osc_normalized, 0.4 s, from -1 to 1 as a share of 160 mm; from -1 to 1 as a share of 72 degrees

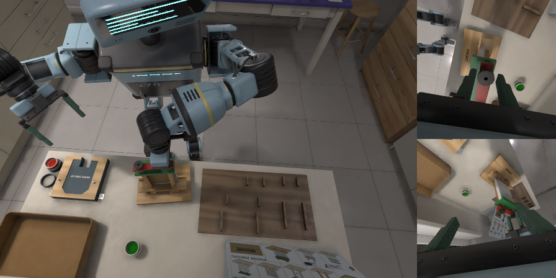R 397 -255 387, 34 44 -83, -80 60 -1, 110. L 483 26 275, 0 1 -100, 100 -3 0, 38. Base. Camera 814 127 973, -51 5 -86, 8 100 1

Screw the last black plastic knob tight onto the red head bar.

[0.000, 0.000, 0.000, 0.000, 0.000, 0.000, -1.00, -0.010, 0.005, 0.005, 0.000, 0.003, -0.425, 0.65, 0.000, 0.000, 0.000]
